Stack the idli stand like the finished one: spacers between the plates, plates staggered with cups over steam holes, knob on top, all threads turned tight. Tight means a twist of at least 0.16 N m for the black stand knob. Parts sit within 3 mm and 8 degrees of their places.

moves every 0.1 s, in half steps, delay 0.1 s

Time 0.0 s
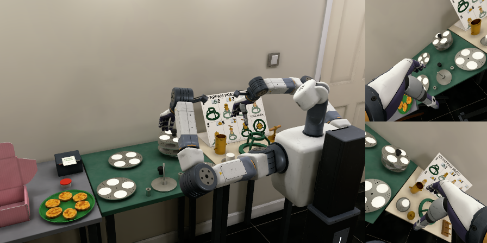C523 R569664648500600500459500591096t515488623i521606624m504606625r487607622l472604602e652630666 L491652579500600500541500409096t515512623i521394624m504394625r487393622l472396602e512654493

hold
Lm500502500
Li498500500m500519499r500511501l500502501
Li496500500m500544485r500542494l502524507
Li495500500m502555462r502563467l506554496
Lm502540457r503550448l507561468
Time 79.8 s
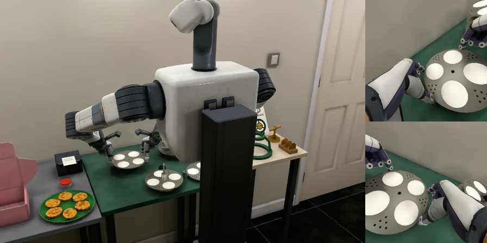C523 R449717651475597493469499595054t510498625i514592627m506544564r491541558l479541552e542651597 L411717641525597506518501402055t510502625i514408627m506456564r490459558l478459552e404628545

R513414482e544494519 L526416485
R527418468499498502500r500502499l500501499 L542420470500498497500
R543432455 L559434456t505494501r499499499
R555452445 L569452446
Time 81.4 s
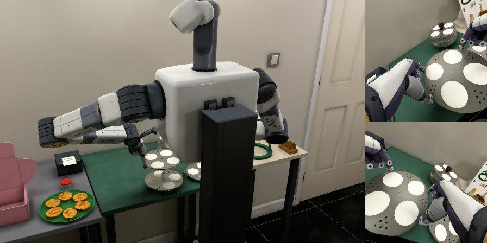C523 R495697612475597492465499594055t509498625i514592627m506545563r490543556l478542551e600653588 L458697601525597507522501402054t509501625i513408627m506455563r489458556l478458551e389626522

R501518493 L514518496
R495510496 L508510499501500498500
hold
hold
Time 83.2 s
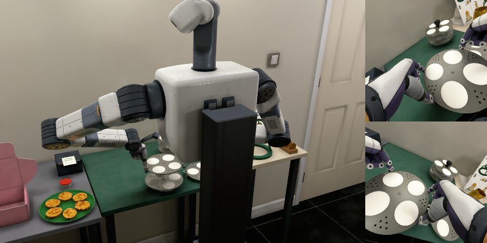C523 R496702611475596493469499595055t509499625i514592627m506545563r490543556l478542551e600654586 L458702602525597506518501402054t509501625i513408627m506455563r489458556l478458551e390627523

R496506499 L509504502
R496508499 L509506502
R496508499 L507508501
R494506498 L507508501
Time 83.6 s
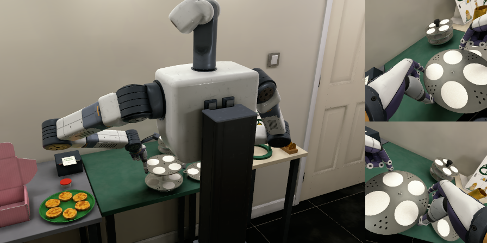C523 R496704611475596493469499595055t509499625i514592627m506545563r490543556l478542551e600654585 L458703602525597506518501402054t509501625i513408627m506455563r489458556l478458551e391628524

R494506498 L507508501
R494506498 L507506501
R496506499 L509504502
hold
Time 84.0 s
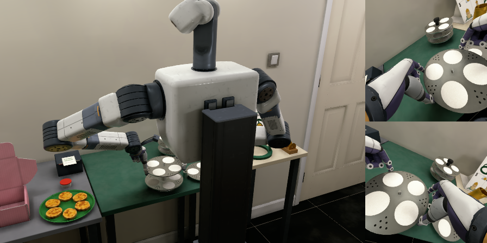C523 R496705611475596493469499595055t509499625i514592627m506545563r490543556l478542551e600655585 L458705602525597505518501402054t509501625i513408627m506455563r489458556l478458551e392629523

hold
L507498501
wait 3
R494504498 L507504501
R494514498 L507512501
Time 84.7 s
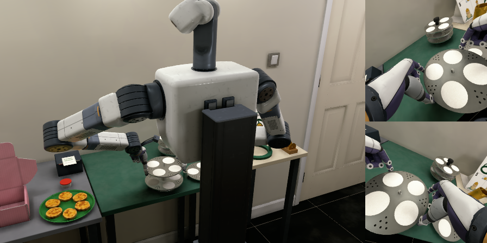C523 R496706612475596493469499595055t509499625i514592627m506545563r490543556l478542551e600655584 L458706602525597506518501402054t509501625i513408627m506455563r489458556l478458551e392629523

R494522498 L507520501
R494526498 L507526501
R494524498 L507526501
R495522496e493504499 L507520501
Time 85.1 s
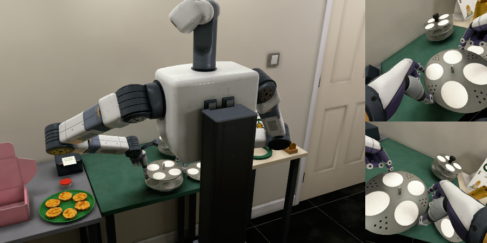C523 R496711611475596493469499595055t509499625i514592627m506545563r490543556l478542551e599656583 L458712602525597506518501402054t509501625i513408627m506455563r489458556l478458551e393632523

R494516498 L507514501
R494508498 L507510501
R494504498
hold
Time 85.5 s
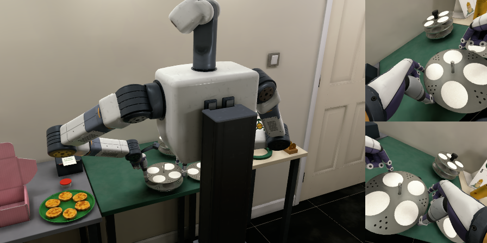C523 R496714611475596493469499595055t509499625i514592627m506545563r490543556l478542551e599657583 L458714602525597506518501402054t509501625i513409627m506455563r489458556l478458551e394634523

hold
L509498502
R496496499
hold
L507496501r500499500
R501498498t506502501i501500500m500500503r500499502l500499501 L501496496t506499501i502500500m500500503r500500502l500501501
R507498501t506495500i501508499m500499506r500498507l501498505 L494492492t506506500i502492499m500501506r500501504l501503503
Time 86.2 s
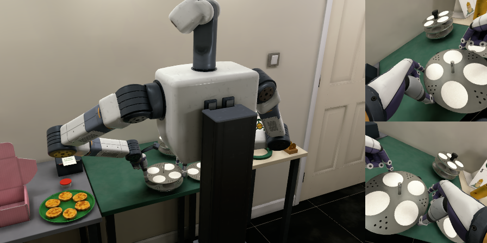C523 R496714611475596493469499595055t509499625i514592627m506545563r490543556l478542551e599656583 L458714602525597506518501402054t509501625i513409627m506455563r490457556l478458551e394634522

R516498509499500504500t505490498i501513497m500497509r500498505l500499505 L488480490501494498500t505511498i501487497m500501510r500501506l501502507e488486490
R524498518498500509500t503489497i500511497m500499508r500499503l501498507 L482466490500486500500t503510497i501488497m500501508r500501504
R528502529494498513500t501493498m500500506r500500502 L472464484497476500500t501506498m500500505
R524504536492496519500r500500502 L463470479497470500500i500498499r500500502l500500502
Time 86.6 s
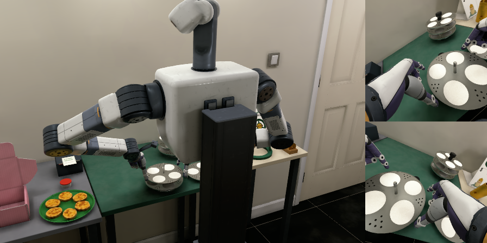C523 R500714614470595491469499595068t515489623i515602625m506543573r490540562l479539558e605653583 L455709600525596508525501403070t515511623i515395624m506457573r490459562l479461558e391631519

R520504538493498518500i500504499r500500502 L458482475499474502500
R515508531495500512500r500500502 L457494476500482500500r500500502
R509512521r500500502 L466498481500490500500r500500502
R502512510r500500502 L476500488
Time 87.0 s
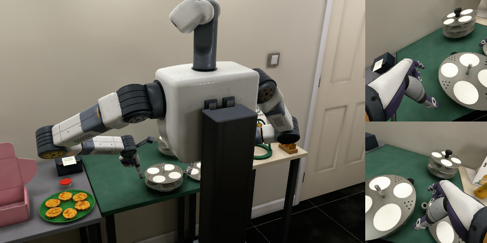C523 R504715621460591486467500595072t515487623i515605624m506543575r490540564l479539559e609649585 L446706595524597511541500409072t515512623i515395623m506456574r490459564l478461559e388629511

R500508503 L490500494r500501501
hold
hold
hold
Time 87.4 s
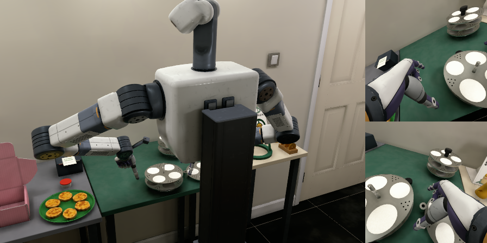C523 R504717622460591487467500595072t515487623i515605624m506543575r490540566l479539559e608650584 L444705594523597511541500409072t515512623i515395623m506456574r490460566l478461559e388629510

hold
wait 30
R500504500t500513502i500493502
R500510500t500517502i500489502
R500518500500498500500t500515501i500485501
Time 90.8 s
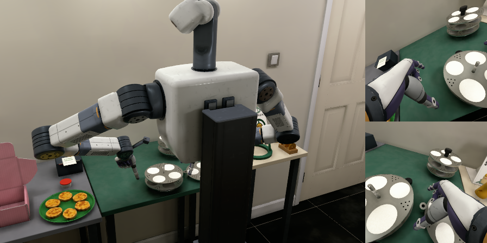C523 R504717622460591487468500595068t515490624i515604624m506543575r490540566l479539559e608650584 L444705594523597511541500409072t515512623i515395623m506456574r490460566l478461559e388629510

R500522500t500510500i500488500
R500524500t500510500i500490500
R500524500t500512500i500489500
R500518500t500500499i500498500
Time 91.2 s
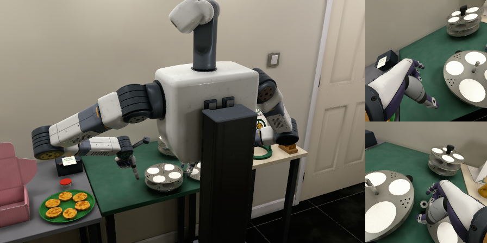C523 R504722622461591486467500594039t515510625i515585626m506543575r490540566l479539559e607652583 L444706594523597511541500409072t515512623i515395623m506456574r490460566l478461559e388629510

R500512500t500504500i500496500m500500499r500500499l500500499
R502506501t500502500i500495500r500500501l500501500
Ri500496500
Rt500499500i500499500r500500501l500500501
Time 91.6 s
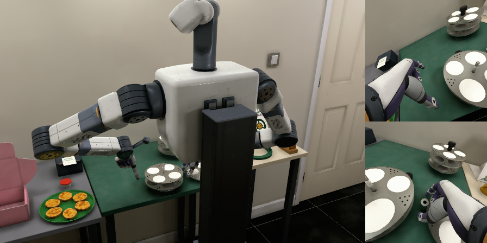C523 R504724622460591486467500594032t515514625i515580626m506543574r490540565l479539559e606652583 L444705594523597511541500409072t515512623i515395623m506456574r490460566l478461559e388629510

R500500500t500504499i500495499r500500499l501500500
Rt500499500i500499500m500500501r500500499
Rt500504499i500495499m500501500l500500499
Rt500501500i500501500l500499500
hold
Rm500500501l500500501
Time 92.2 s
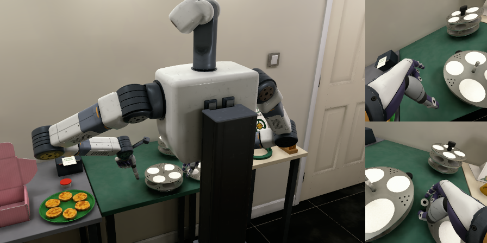C523 R504725622460591486467500594028t515517624i515576625m506544574r490540566l479539560e606652583 L444705594523597511541500409072t515512623i515395623m506456574r490460566l478461559e388629510

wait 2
Rt500506500i500494500
Rt500512500i500488500
Ri500488500
Rt499510500i500490500
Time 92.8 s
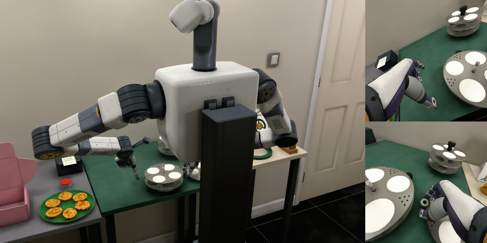C523 R504724622460591486467500594013t515527624i515566625m506544575r490540566l479539560e606652583 L444705594523597511541500409072t515512623i515395623m506456574r490460566l478461559e388629510

Rt500502499i500496499m500500499l500500499
Rt500507498i501492498m500500497r500500498l500500498
Rt501512496i502487495r500500497l501500497
Ri502488496m500500497r500500497
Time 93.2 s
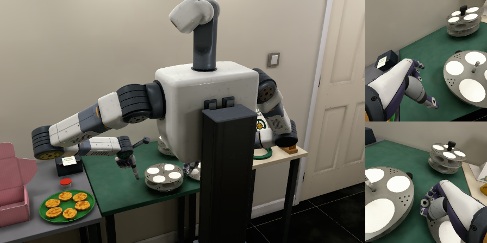C523 R504725622460591486467500594009t515529624i515563625m506544572r490540564l479539558e606652583 L444706594523597511541500409072t515512623i515395623m506456574r490460566l478461559e388629510

R500498500t502514496i502488496m500500497r500500497l501501497
R502486501m500500497r500500497
R505470504m500500497r500500497l500500498e513482516
R505452504m500500497r500500497l500500498
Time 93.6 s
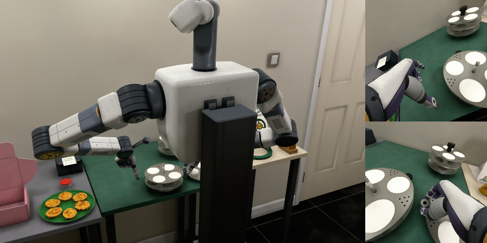C523 R504721622460591486467500594009t515530624i516562625m506544569r490540560l479540555e607651584 L444706594524597511541500409072t515512623i515395623m506456574r490460566l478461559e388629510

R502434501
R498416499m500500497r500501498l500501498
R491404492
R468414476t503513497m500500497r499501498l500501498e495488522
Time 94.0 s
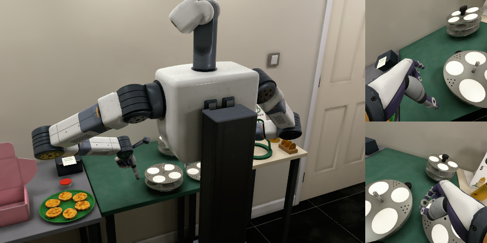C523 R504707622460591486467500594009t515530624i516562625m506544566r491541558l479540553e611646587 L444705594523597511541500409072t515512623i515395623m506456574r490460566l478461559e388629510

R444430460e466512518
R425452449e444536507
R419472444m500501499r500502499l500501499e430546498
R426488448e431544494
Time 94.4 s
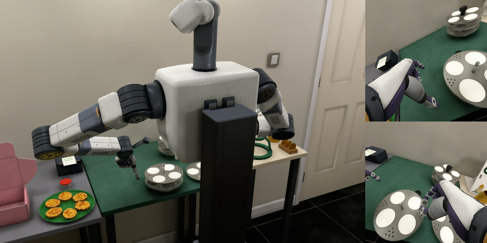C523 R489693611460591486467500594009t516530624i516562625m506544563r490542556l478541551e601651590 L444705594523597511541500409072t515512623i515395623m506456574r490460566l478461559e388629510

R441496458
R458500469499500502500
R472500481
R485500490
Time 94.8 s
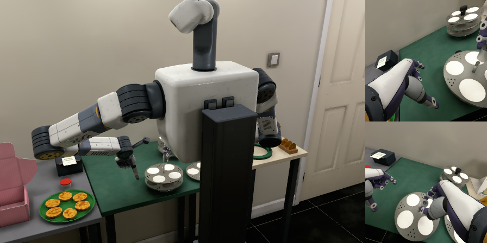C523 R479692604460591486467500594009t516530624i516562625m506545563r490543556l478542551e590657588 L444706594523597511541500409072t515512623i515395623m506456574r490460566l478461559e388629510

hold
hold
hold
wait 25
R500506500
